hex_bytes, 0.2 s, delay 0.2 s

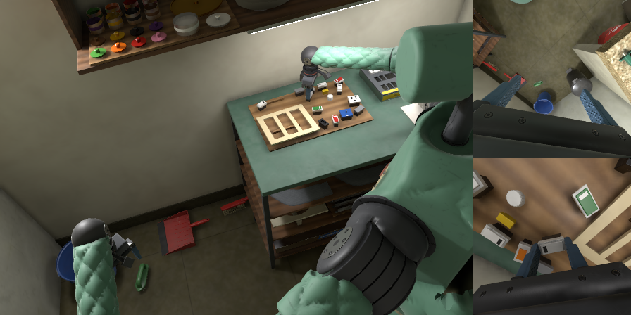R 200 1193 1374, -1 100 0, -39 0 -92, 45. L -456 982 440, 0 100 0, -65 0 -76, 110. Base. Camera 2076, -9 76 64, 99 12 0

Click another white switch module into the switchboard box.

9BC65D72680B7FB72EAF0802804801800800800000800800800
